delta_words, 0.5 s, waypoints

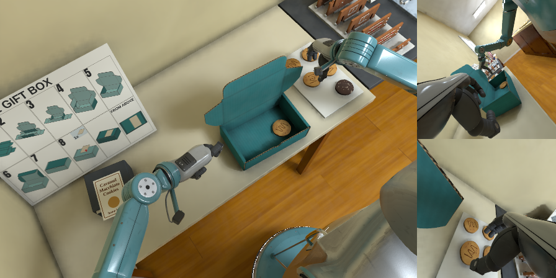R 276 826 602, 0 100 0, -21 0 98, 65, tips 15 7 124, 21 87 125, 4 87 125. L -44 781 288, 30 91 29, -66 42 -63, 22, tips 17 -21 107, 17 -73 107, 7 -44 74. Base. Camera 900, -6 91 41, 100 6 0

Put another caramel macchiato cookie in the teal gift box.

R down 54 cw 3 close 1t500500500i500500500m500501500 L right 0 close 1t500500500i500500500m500500500 B500500500
